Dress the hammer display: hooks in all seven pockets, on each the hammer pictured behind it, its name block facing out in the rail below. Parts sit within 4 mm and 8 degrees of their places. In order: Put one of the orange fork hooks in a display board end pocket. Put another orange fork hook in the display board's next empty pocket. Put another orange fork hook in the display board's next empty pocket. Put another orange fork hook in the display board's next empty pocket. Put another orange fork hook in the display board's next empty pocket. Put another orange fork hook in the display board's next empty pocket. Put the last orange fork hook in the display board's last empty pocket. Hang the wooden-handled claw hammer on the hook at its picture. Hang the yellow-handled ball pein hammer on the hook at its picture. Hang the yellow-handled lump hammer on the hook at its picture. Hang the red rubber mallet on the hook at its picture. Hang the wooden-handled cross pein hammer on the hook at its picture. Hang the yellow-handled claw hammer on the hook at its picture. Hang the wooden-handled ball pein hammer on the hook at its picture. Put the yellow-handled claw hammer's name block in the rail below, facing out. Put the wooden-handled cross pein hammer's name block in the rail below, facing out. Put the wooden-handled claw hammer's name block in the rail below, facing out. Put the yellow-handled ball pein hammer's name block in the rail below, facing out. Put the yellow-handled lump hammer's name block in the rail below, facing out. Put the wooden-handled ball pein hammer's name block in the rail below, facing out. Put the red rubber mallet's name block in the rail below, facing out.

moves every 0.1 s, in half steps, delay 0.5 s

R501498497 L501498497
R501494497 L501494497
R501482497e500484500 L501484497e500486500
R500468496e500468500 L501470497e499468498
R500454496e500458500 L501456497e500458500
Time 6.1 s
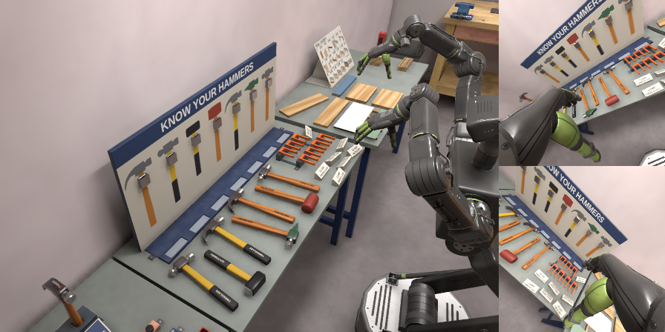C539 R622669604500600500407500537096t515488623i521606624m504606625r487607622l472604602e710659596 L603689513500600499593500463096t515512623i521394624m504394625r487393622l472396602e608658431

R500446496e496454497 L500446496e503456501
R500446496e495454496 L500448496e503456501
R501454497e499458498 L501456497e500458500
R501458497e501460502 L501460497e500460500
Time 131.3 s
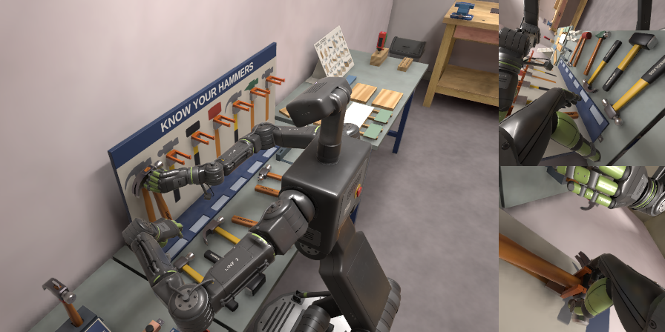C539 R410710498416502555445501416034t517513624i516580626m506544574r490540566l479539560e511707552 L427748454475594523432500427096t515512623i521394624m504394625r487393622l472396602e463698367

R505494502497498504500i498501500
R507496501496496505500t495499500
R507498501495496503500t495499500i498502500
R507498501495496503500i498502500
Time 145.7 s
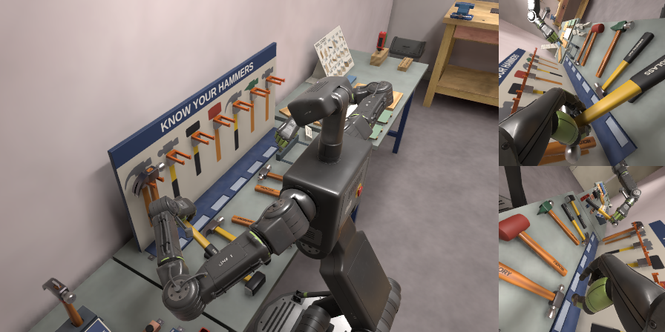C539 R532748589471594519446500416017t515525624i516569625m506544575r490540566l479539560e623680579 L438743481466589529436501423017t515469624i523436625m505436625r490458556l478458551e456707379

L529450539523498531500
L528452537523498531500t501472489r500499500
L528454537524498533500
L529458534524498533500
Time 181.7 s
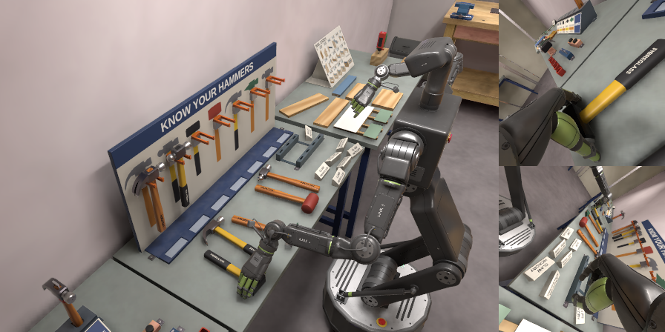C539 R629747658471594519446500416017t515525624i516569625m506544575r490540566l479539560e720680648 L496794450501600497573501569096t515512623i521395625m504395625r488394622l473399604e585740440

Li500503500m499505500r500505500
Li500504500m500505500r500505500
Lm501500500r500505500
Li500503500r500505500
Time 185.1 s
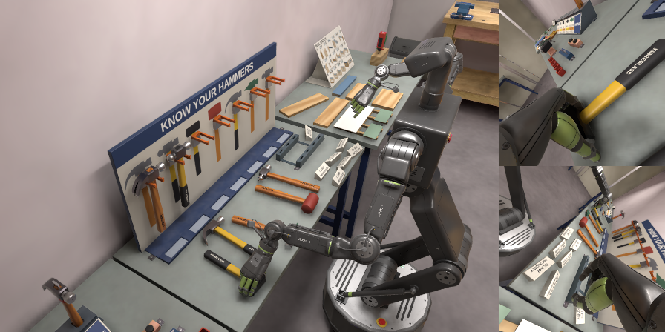C539 R629747658471594519446500416017t515525624i516569625m506544575r490540566l479539560e720680648 L495794450501600497573501568077t515512623i521435627m504404625r488407621l472406607e585740440

Lt500469502i499522491m500510500r500507501l500504501
Ll500502501
Lt499471501l500504501
Lt498471501r500506500
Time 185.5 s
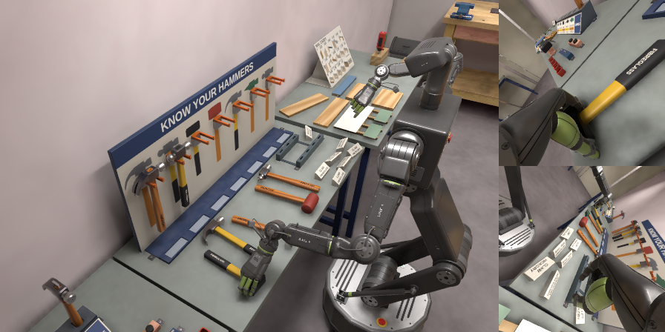C539 R629747658471594519446500416017t515525624i516569625m506544575r490540566l479539560e720680648 L496794450501600497573501568069t516505625i521437626m504405625r488407621l472408608e585740440

hold
L500488500
L500466500
L497442499500500500500
L496420500499504503500
L498418505498510501500t497472501m501510499r501507500e490468476
L500434509495520498500e491468478
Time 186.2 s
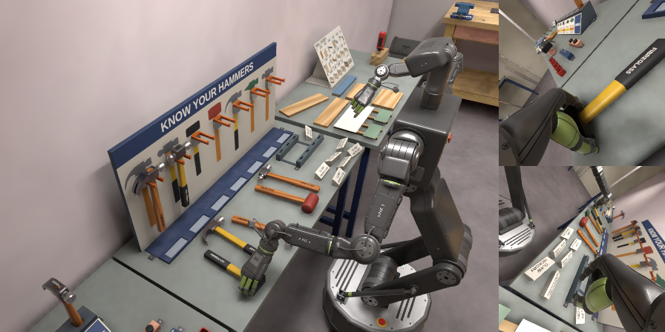C539 R629747658471594519446500416017t515525624i516569625m506544575r490540566l479539560e720680648 L496794450501600497573502568066t517502625i522437626m504405625r488408622l472411609e585740440

L498452513493528495500e493472481
L496460518493534495500e491470482
L493458522491536496500e490468480
L494458523489536497500t496473501l501501500e489468483
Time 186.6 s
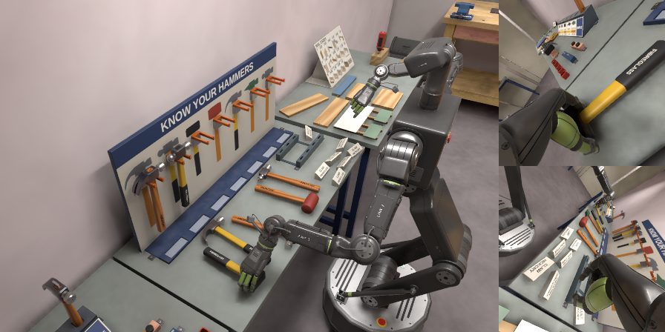C539 R628747658471594519446500416017t515525624i516569625m506544575r490540566l479539560e720680648 L495784450502600496574501567065t517502625i522437626m504405626r488408622l472412609e584736436

L495458525489536497500e488468486
L496458527489538497500e488468486
L497460529489538497500e489470488
L497460529490536498500e487468489
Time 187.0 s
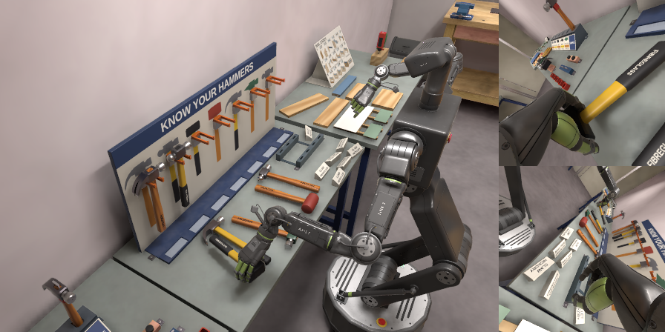C539 R628747658471594519446500416017t515525624i516569625m506544575r490540566l479539560e720680648 L495776453504599490587501549066t516502625i523437626m504405626r488408622l472412609e582730433

L495458530488536499500
L496460531488536499500
L497460533488536499500
L497460533488536502500
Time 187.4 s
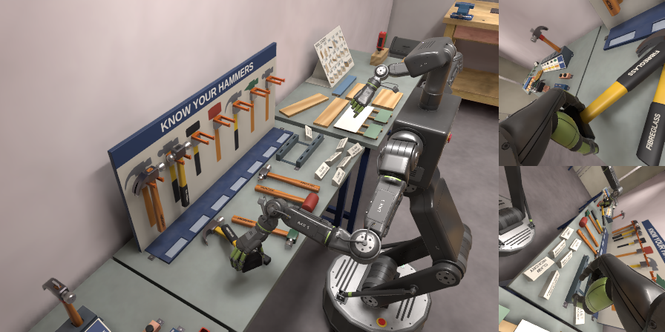C539 R628748658471594519446500416017t515525624i516569625m506544575r490540566l479539560e720680648 L493770458504598479597501523066t515502625i523437626m505405626r489407622l473411609e579723430

L497460533488536504500
L498460535488536504500
L499460532488536504500t498473502i497521492l500502501
L500460534488536504500
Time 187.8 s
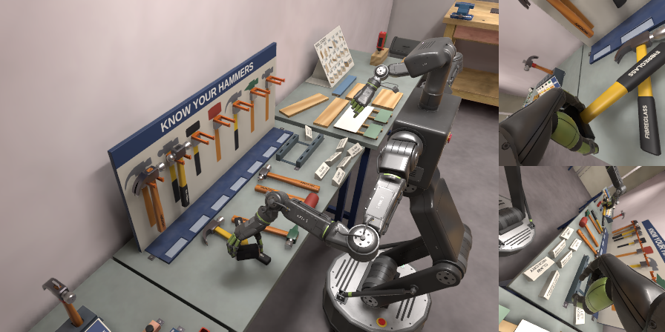C539 R628747658471594519446500416017t515525624i516569625m506544575r490540566l479539560e720680648 L492763464498595470600500496066t516502625i523437626m505405626r489407622l473411609e576717428

L498462535487536505500
L499460537488536506500t498473501m500510499l501501500
L499462537488536508500
L499460537488536508500
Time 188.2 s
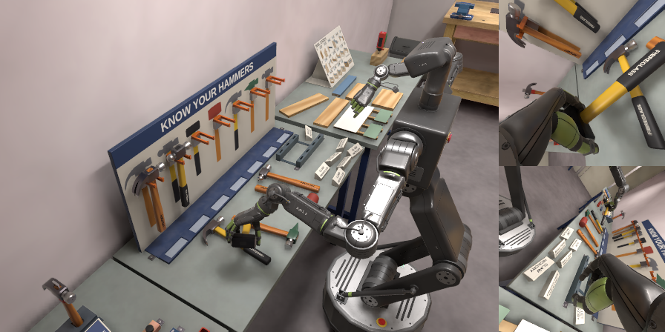C539 R628747658471594519446500416017t515525624i516569625m506544575r490540566l479539560e720680648 L490757470487592462595500468066t516502625i523437626m505405626r489407622l473411609e574711427

L501462536488536508500
L499460537489536510500l500502501
L500462538489534510500
L500462538490534512500
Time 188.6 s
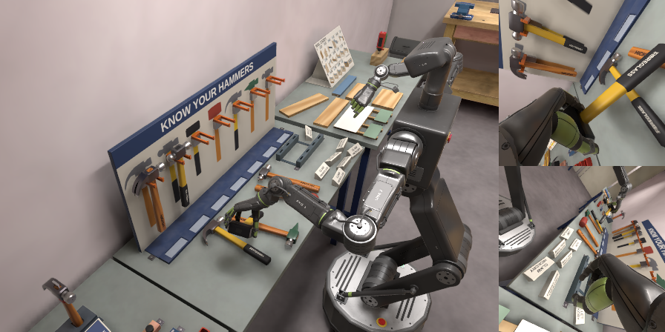C539 R628747658471594519446500416017t515525624i516569625m506544575r490540566l479539560e720680648 L488751477473587458583499444066t516502625i521437626m504405626r488407622l473411609e572705427

L501462540489536514500t497474501i500520492l501501500
L500460538489534514500
L501460540491534514500
L501462540492534515500l501502501
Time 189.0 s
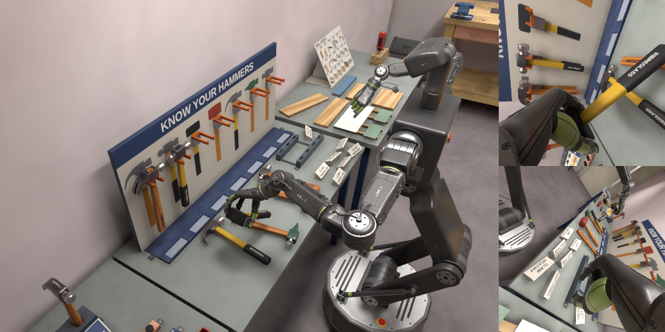C539 R628747658471594519446500416017t515525624i516569625m506544575r490540566l479539560e720680648 L487745485456581460565498424065t516502625i521437626m504405626r488407622l472410609e571701427

L501462540493534517500
L499462541493534517500
L499462541493534517500t495475502i497519493m499510500l501500500
L500462543496534518500
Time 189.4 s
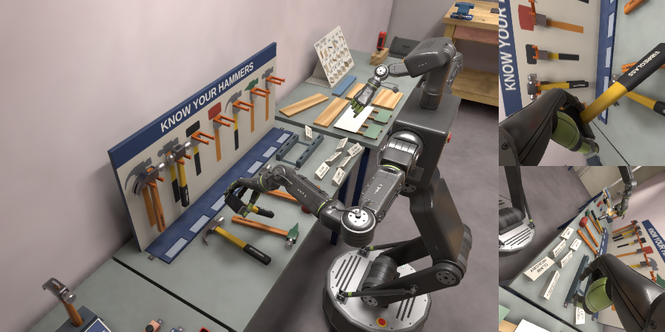C539 R628747658471594519446500416017t515525624i516569625m506544575r490540566l479539560e720680648 L485738493439572467543496410065t516502625i523437626m505405626r489407622l473410609e570698427

L500462543497534520500
L498462544497534520500
L497460547498532522500
L497460547500532522500
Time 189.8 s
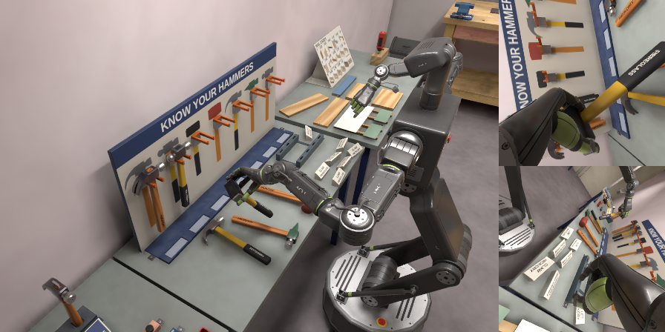C539 R628747658471594519446500416017t515525624i516569625m506544575r490540566l479539560e720680648 L483732502424562481520494402065t517502625i523437626m505405626r489407622l473410609e568699428

L498462548500532522500t494474501
L496462549501532524500
L494462553503532523500
L492460554504530525500
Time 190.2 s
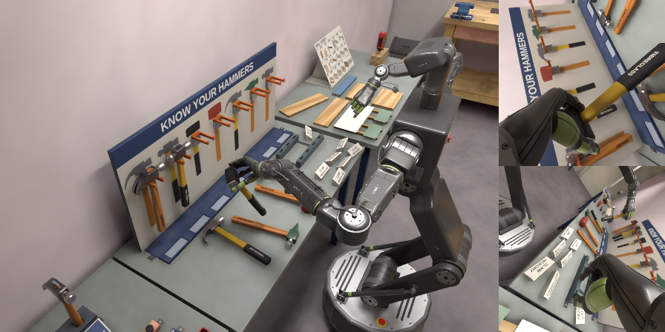C539 R628747658471594519446500416017t515525624i516569625m506544575r490540566l479539560e720680648 L481725513413550500495492400067t517503625i522436626m504405626r489407622l473409609e566702430

L491460556505530527500
L489464557507530526500
L485466557508528525500
L480468558508526525500
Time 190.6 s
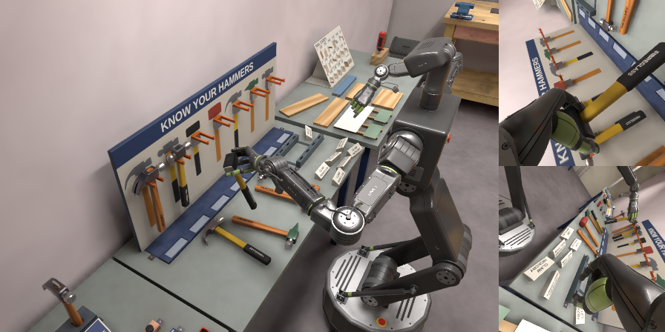C539 R628747658471594519446500416017t515525624i516569625m506544575r490540566l479539560e720680648 L480718524409534522473490404066t516502625i522436626m504405626r489407622l473409609e563707435

L475474551508520523500
L468482543507514517500
L469488532505508509500
L479490520
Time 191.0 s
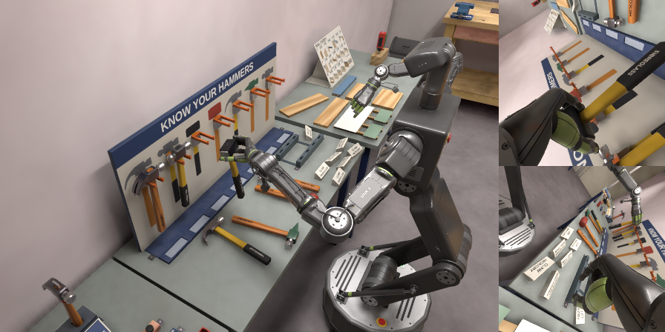C539 R628747658471594519446500416017t515525624i516569625m506544575r490540566l479539560e720680648 L476711538411516544454488412066t516502625i522437626m504405626r489407622l473409609e557717446

L491488509
L497490504
hold
L502494499
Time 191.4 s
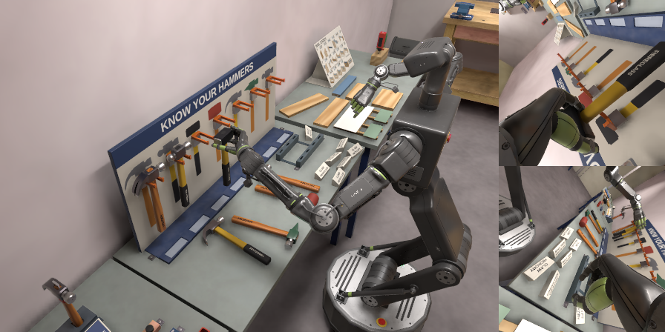C539 R628748658471594519446500416017t515525624i516569625m506544575r490540566l479539560e720680647 L469707549417501556445486418066t516502625i522437626m504405626r489407622l473409609e552724461

Li499519493m499510499r499507501l503501500
L504492498498500501500
hold
hold
